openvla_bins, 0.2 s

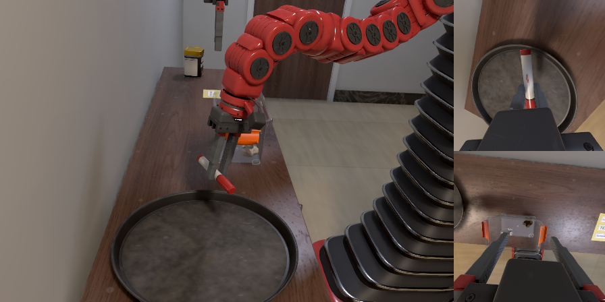R -24 -289 1055, -6 88 47, -4 -47 88, 80. L -21 45 811, -26 89 38, 82 0 57, 16. Camera 533, 6 -88 -47

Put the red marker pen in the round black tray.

128 128 128 128 128 128 255 137 157 110 129 125 120 0
